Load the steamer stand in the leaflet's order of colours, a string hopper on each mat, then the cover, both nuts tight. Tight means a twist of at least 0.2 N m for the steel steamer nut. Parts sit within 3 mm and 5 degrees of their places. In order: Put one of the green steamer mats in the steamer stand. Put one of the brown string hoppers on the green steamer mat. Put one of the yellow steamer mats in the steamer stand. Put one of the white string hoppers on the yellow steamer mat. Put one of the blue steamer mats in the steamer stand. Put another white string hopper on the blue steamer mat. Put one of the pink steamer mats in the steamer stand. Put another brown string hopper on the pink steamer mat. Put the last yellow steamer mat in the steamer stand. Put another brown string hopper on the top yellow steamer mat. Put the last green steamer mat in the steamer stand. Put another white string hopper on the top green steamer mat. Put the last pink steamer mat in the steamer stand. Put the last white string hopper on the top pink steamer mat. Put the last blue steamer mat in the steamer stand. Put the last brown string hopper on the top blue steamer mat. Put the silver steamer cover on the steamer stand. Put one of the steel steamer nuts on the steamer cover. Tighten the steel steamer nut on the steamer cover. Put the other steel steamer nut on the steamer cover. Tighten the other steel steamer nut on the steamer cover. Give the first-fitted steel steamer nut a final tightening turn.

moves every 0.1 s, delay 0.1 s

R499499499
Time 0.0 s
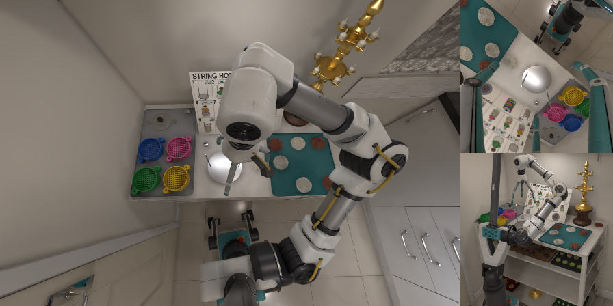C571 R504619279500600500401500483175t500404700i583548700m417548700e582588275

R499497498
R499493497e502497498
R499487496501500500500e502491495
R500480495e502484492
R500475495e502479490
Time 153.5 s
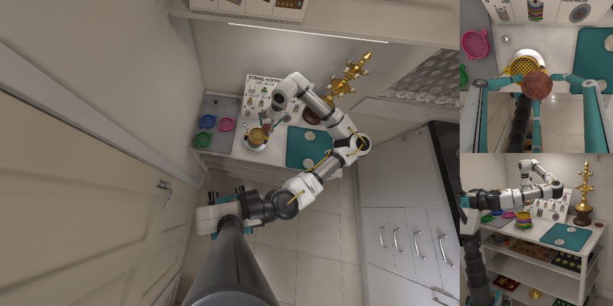C571 R549698355500600499576499435069t500460699i536521699m465521699e620647309

R485510503
Re501494500
hold
R499499499
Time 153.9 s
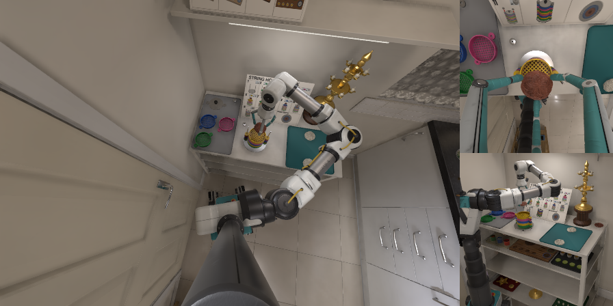C571 R542701358500600500574500433069t500460699i536521699m465521699e616647314

hold
hold
hold
hold
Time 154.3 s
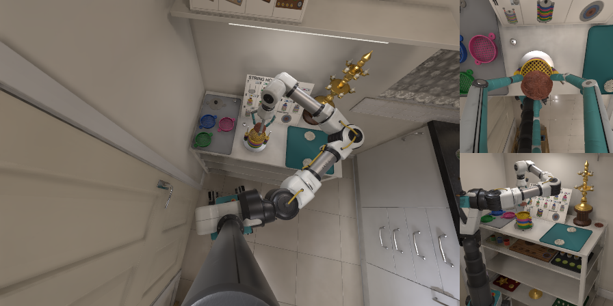C571 R541701358500600500574500433069t500460699i536521699m465521699e616646314

hold
R499498497
hold
hold
hold
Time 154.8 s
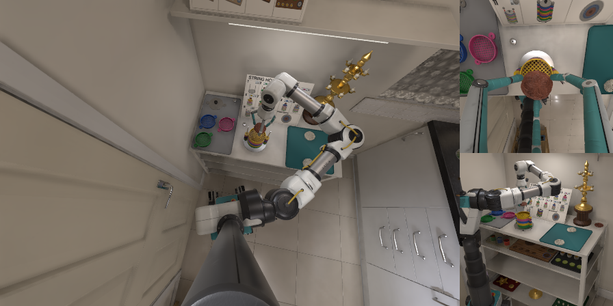C571 R541701358500600500574500433069t500460699i536521699m465521699e616646314

R499499499
Ri490496499m509494499
hold
R499502499
R498508499
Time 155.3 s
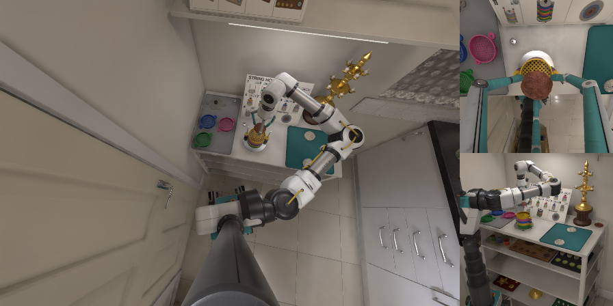C571 R541701358500600500574500433069t500460699i535522699m464520700e616646314

R498519499i491495499m511495498
R498530499
R499538498
R499542499
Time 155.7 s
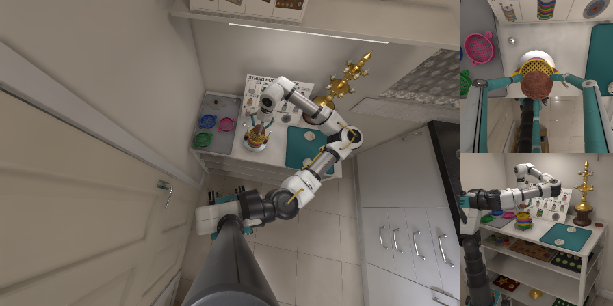C571 R541708358500600500574500433069t500460699i536521700m464521699e616648314

R499538498
R499531498
R499522498
R499515499
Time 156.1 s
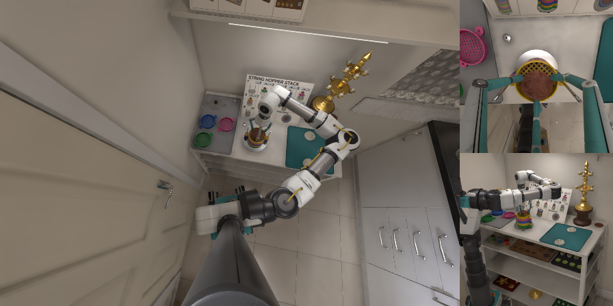C571 R541720358500600500574500433069t500460699i536521700m465521699e617652313

R499510499
R499505499
Rt500503499i495497499m505497499
Rt500499500i500500501m500500501
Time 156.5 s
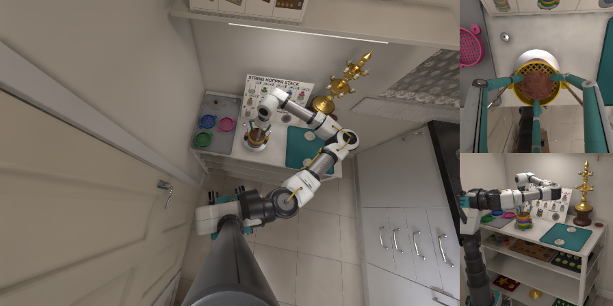C571 R541724358500600500574500433069t500460699i536521700m464521699e617654313

Ri501501500m499500500
Rt500499500i501501500m499501500
R499499499t500498500i502501499m498501499
Rt500498500i502501500
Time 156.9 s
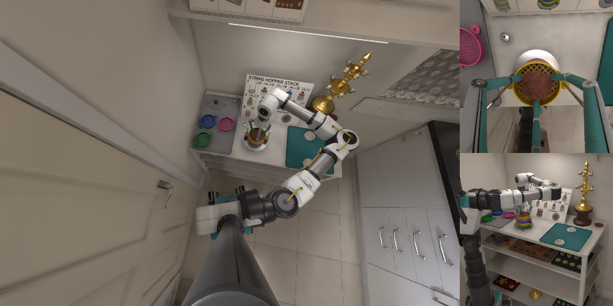C571 R541724358500600500574500433073t500459699i537522700m463522700e617654313

hold
Rt500499500
Rt500499500
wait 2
R499492499
R499483499i502501500
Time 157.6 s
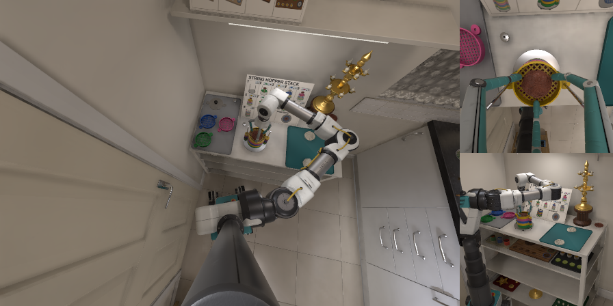C571 R541724358500600500574500433076t500456699i538523700m462522699e617654313

R499471499i501500500e502488498
R499461498i500499500
R499450498
R496443498500499500500t500496501i502501500m497501501
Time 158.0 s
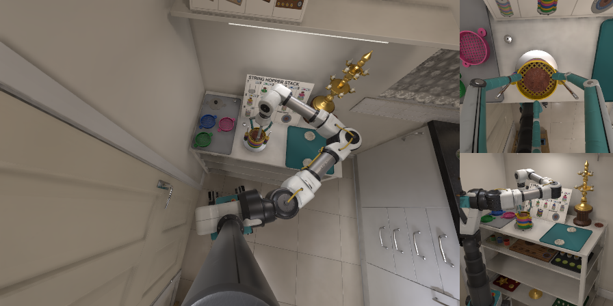C571 R541715358500600500574500433077t500456699i539523700m461522699e617651313

R487446499500496500500t500491501i507504500m493504501
R475455499500493500500t500486500i511506500m489507500
R458471500499489500500t500484500i514508500m486508500
R445486501499485499500t500487500i511507500m488507500e464490533
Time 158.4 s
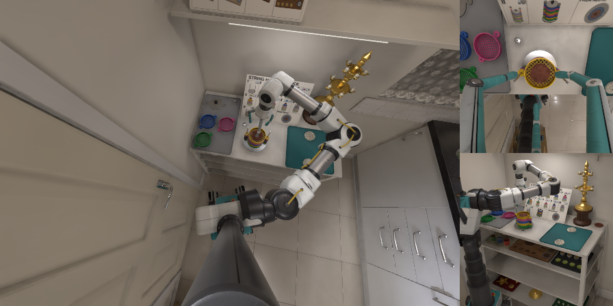C571 R537699358500600500577501436099t500444700i548528700m452528700e614645316

R435499501500482499500
R432508501500481500500
R431515501500481500500
R432521501500481501500
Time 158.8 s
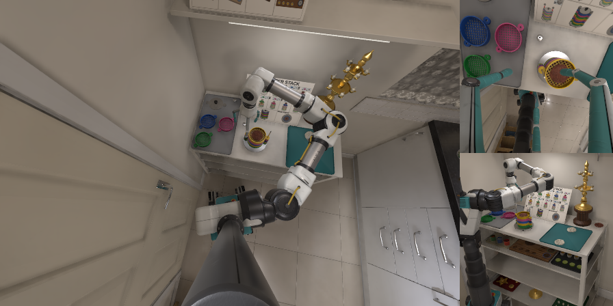C571 R517698358500600500588499452120t500434700i557533700m443533700e600642327

R434526500501481501500
R436530500501482501500
R438533500501482501500
R439535500500483500500
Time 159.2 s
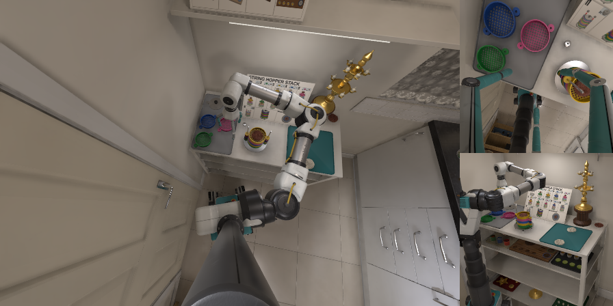C571 R496706359500600500596500472120t500434700i557533700m443533700e583644337

R439535501500483500500
R439535500501483501500e449514513
R439535500501483501500
R439535500501483501500
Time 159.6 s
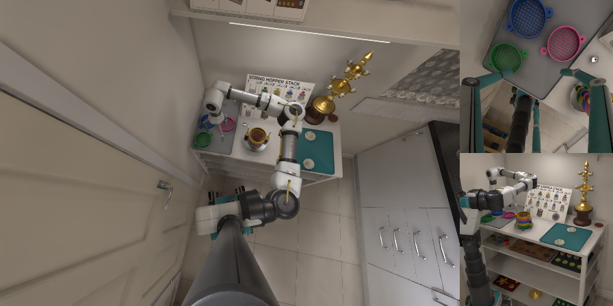C571 R477719359501600499600499491120t500434700i557533700m443533700e566650344

R440537500501483501500
R443537501501484501500
R452536500501486501500
R463534500501490501500
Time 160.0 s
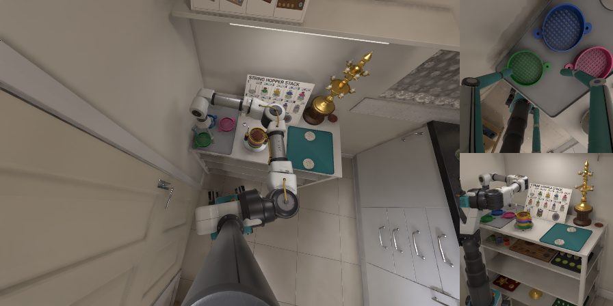C571 R458731360500600499600500509120t500434700i557533700m443533700e548656346

R477531499501493500500
R488526499
R494517499
hold
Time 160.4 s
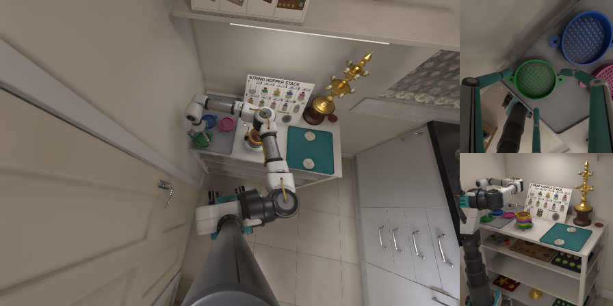C571 R451741360501600500598499517120t500434700i557533700m443533700e538661345

hold
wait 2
R500500499
R500501499
R500504499
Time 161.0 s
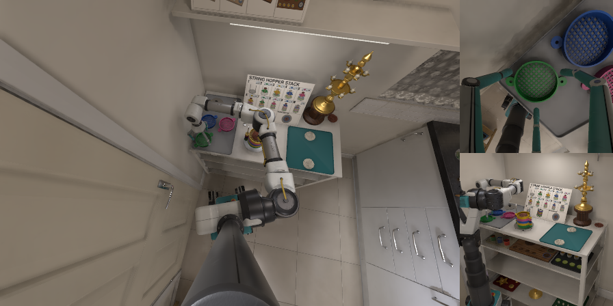C571 R451743361500600500598500517120t500434700i557533700m443533700e538663345

R500505498
R500506498
R499506499
R499506499
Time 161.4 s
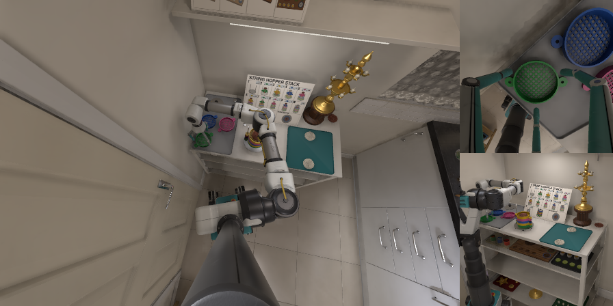C571 R451745361500600500598500517120t500434700i557533700m443533700e538663345

R499507499
R499507499
R499506499
R499505499
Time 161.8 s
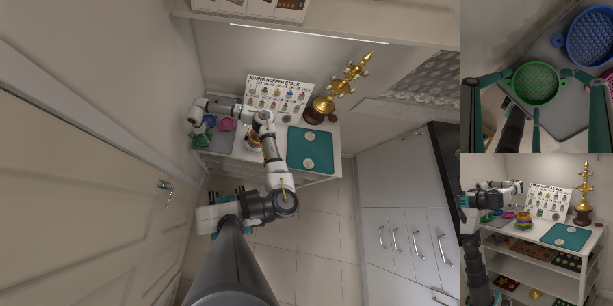C571 R451747361500600500598500517120t500434700i557533700m443533700e538665345

hold
R500502499
hold
Rt500505500i496497500m504498500
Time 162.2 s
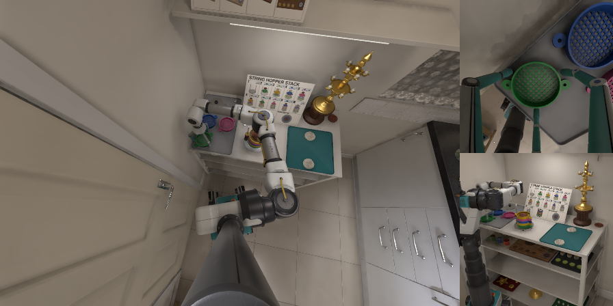C571 R451749361500600500598500517120t500434700i557533700m443533700e538666345

Rt500510500i492495500m509495500
Rt500511500i491494500m509494500
Rt500505500i494496500m507496500
Rt500514499i482489499m519488499
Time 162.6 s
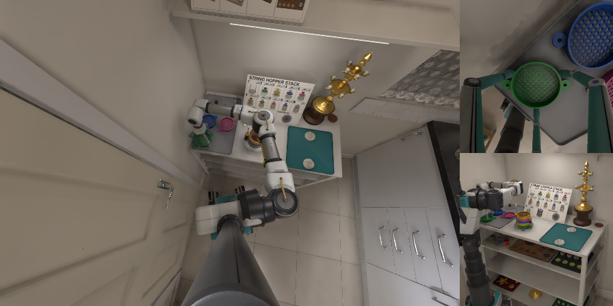C571 R451749361500600500598500517106t500441699i551530700m448531700e538666345

Rt500524498i469482496m532481496
Rt500526498i467481496m533480496
hold
Rt500524498m533479496
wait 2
R499490498
R500480498
R503464499500501500500
R508452499500502500500
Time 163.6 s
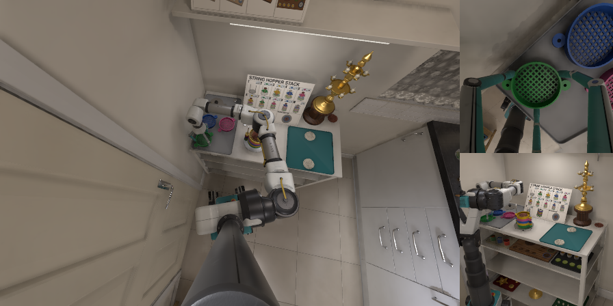C571 R451747360500600500598500517105t500442699i550530700m449531700e538665345

R518443498500505500500
R527438497500508500500
R535438497500510500500
R539438497499511500500
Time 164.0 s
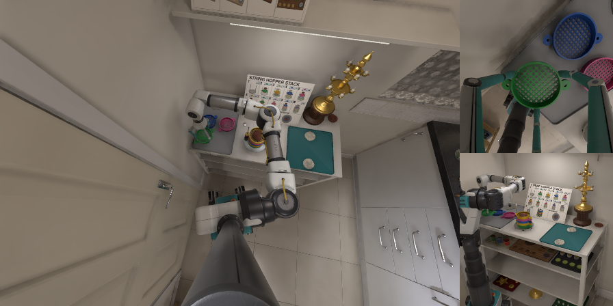C571 R456730360500600500599500513105t500442699i550530700m449531700e544656346

R542441497499512500500
R545443497499513499500
R550449497500515499500
R555455496500516499500
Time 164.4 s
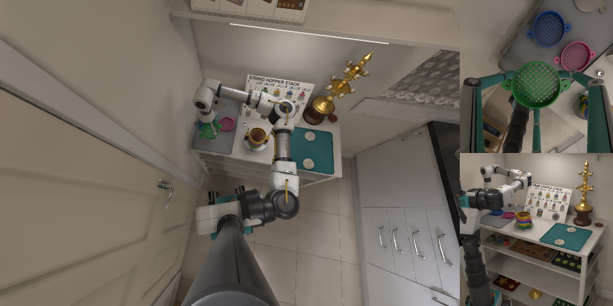C571 R469711360499600500600501500105t500442699i550530700m449531700e557647345

R561465496500518499500
R566473496499519499500
R569483496499520499500
R570490496499520500500
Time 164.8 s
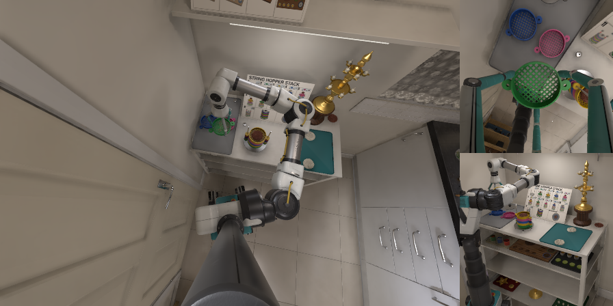C571 R488699359500600501598501480105t500442699i550530700m449531700e574642341

R571495496500520500500
R571497496500520499500e561503466
R571499496500521499500e559502462
R570499496499521499500
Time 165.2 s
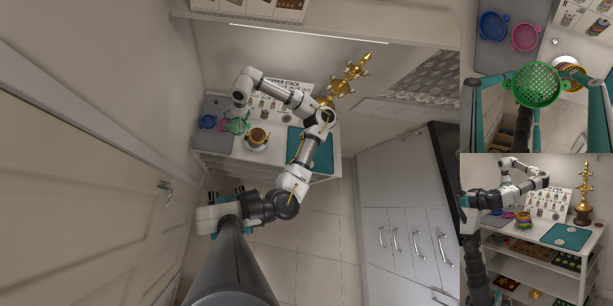C571 R511696359499600500591501459105t500442699i550530700m449531700e594643332

R568500496499520499500
R563501496499518499500
R548506496500514499500
R531509497500509499500
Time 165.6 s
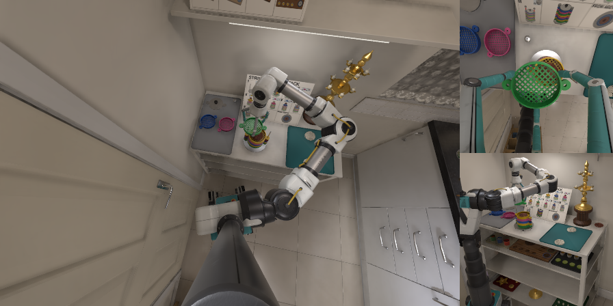C571 R533696358499600500579500439105t500442699i550530700m449531700e611643319

R515508498500505499500
hold
R501501499i468482496m532478496
hold
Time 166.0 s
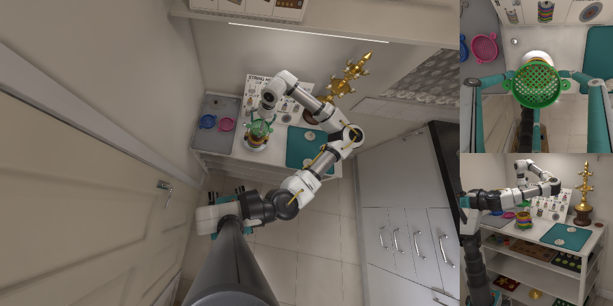C571 R541699358500600500574500433105t500442699i550530700m449531700e615645314

hold
hold
R499500499
R499502499500499500500
R499504499
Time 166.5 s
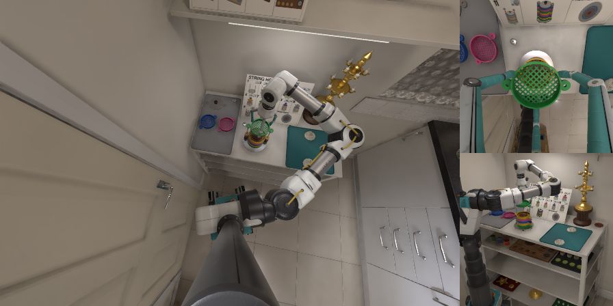C571 R541699358500600500574500433105t500442699i549530700m448530700e616645314

R499505499m534479496
R499506499
R499506499
R499506499
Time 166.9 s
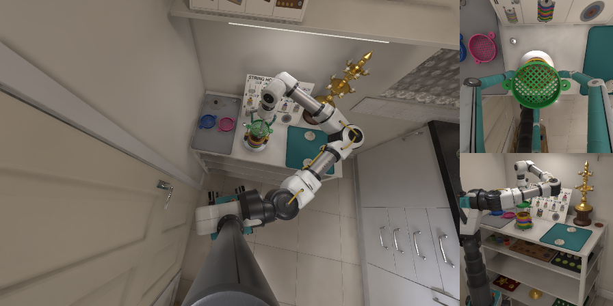C571 R541701358500600500575500433105t500442699i549530700m448530700e616646314

R499506499
R499505498
hold
Ri469481496m534480496
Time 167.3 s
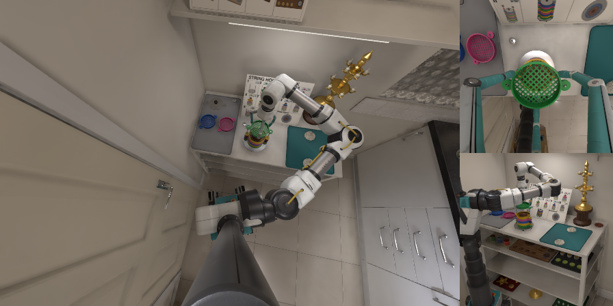C571 R541704358500600500575500433105t500442699i549530700m448530700e616647314

hold
hold
R499506499
R499514499
R499526499
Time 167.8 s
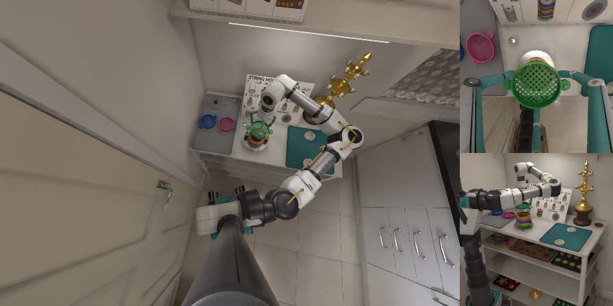C571 R541704358500600500575500433105t500442699i550530700m448531700e616647314

R499534499
R499534499
R499528499
R499521498
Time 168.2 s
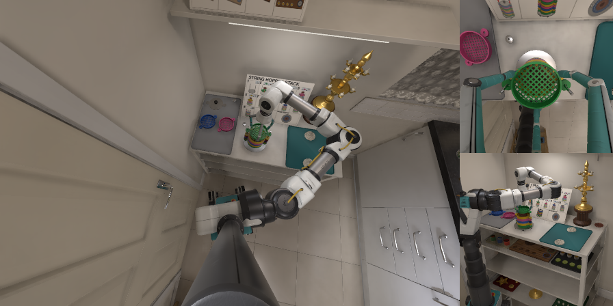C571 R541714358500600499575500433105t500442699i550530700m448531700e617650313

R499514498
R499508498
R499503499t499518499i476486498m525484498
Rt500506500i492495500m509495500
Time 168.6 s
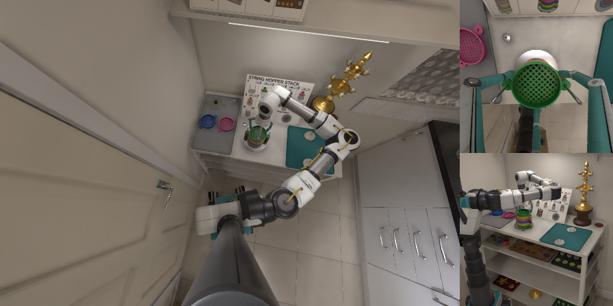C571 R541720358500600500575500433105t500442699i550530700m448531700e617652313

Rt500499500i501500500m499500500
Rt500499500i501501500m499501500
Rt500499500i501501500m499501500
Rt500498500i502501500m499501500
Rt500494500i504502500m496502500
Rt500495500
Rt500498500i502501500m498500500
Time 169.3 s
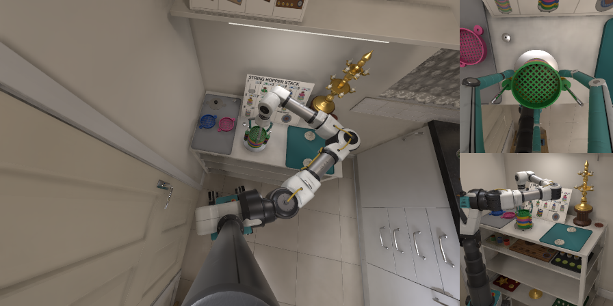C571 R541720358500600500575500433114t500437699i554532700m445533700e617653313

Ri501500500m501499500
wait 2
R499491499e503494497
R499482499
R498470499
R499461498
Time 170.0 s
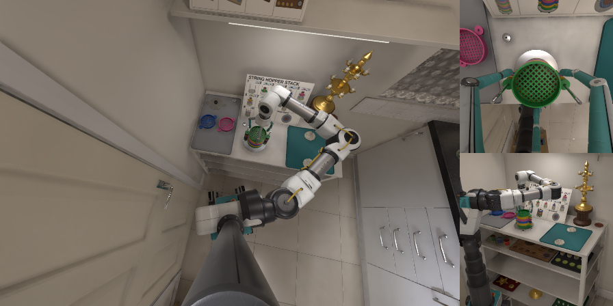C571 R541719358500600500575500433117t500435699i556533700m444533700e617651313

R501452497
R505447496500502500500t500503500i498499500m502499500
R517453490500505500500t500509500i494496500m507496500
R530465484500510500500t500513500i490494500m510494500
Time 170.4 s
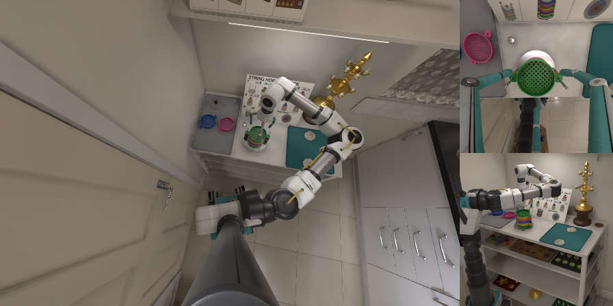C571 R542705357500600500574500433116t500436699i555533700m444533700e617647313

R545481477500514500500t500513500i490494500m510494500
R555494472500517500500t500505500i491495500m509495500
R561505470500519500500t500504500i496497500m504497500
R562512469500519500500t500503500i498498500m502498500
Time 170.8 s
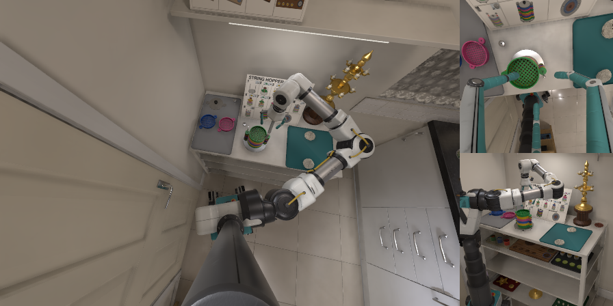C571 R555697352499600500565501424088t500451699i543525700m456525700e625646302

R561518469500519499500t500511499i489493498m511493498
R559523470499519499500t500503500i496498500m504498500
R557528470499519499500t500497500i502501500m498501500
R556532472500518500500t500495501
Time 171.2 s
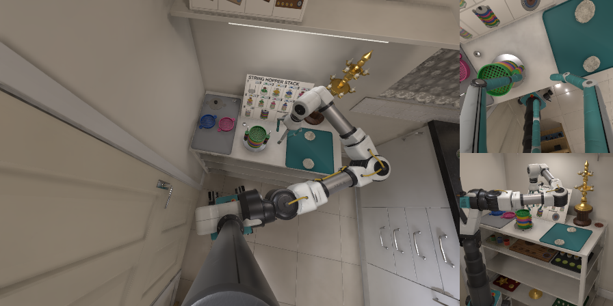C571 R574702343499600501547501412069t500458699i535520699m465520699e635650281

R555535472500518500500i503502500e513508432
R555535472500517500500e508508435
R555536472500517499500
R554536472500517499500
